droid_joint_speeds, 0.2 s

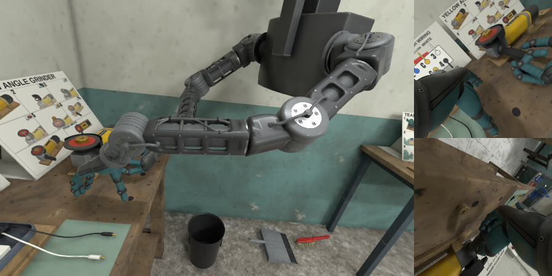R joints 52 16 -86 78 -16 -54 -20, 663 -24 59, 89 -44 -11, 33 80 -50, 34, tips 15 23 125, 24 71 125, 6 71 125, -10 40 65. L joints 58 15 -54 48 61 -51 -19, 721 112 53, 0 1 -100, -78 62 1, 96, tips 15 12 123, 21 -106 124, 4 -106 125, -13 -107 122. Torso joints 451. Base. Camera 679 575 427, -43 -80 -43, -90 43 10

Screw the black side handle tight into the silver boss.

[0.50, -0.44, -0.31, -0.41, 1.56, -0.79, -2.06, 0.65, 0.000, 0.000, 0.000, 0.000, 0.000, 0.000, 0.000, 0.000, 0.000, 0.000, 0.000, 0.000, -0.01, 0.01, 0.00, 0.02, 0.00, 0.00, 0.01, 0.00, 0.000, 0.000, 0.000, 0.000, 0.000, 0.000, 0.000, 0.000, 0.000, 0.000, 0.000, 0.000, -0.001, 0.000, 0.000, 0.00]
